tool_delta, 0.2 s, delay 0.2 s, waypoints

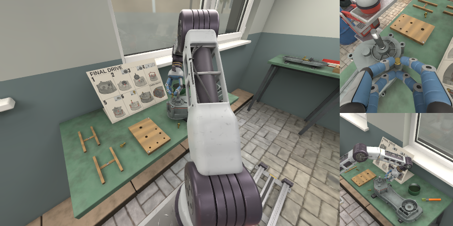R 24 364 620, -12 76 -63, -97 4 23, 10, tips 18 -10 146, 18 16 146, -18 5 147, -18 -8 146. Base. Head -39 40. Camera 490, 0 64 77, 100 0 0

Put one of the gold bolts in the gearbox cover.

R493500509501501500490t500515494i500478491m500478488r500522489 B500501500
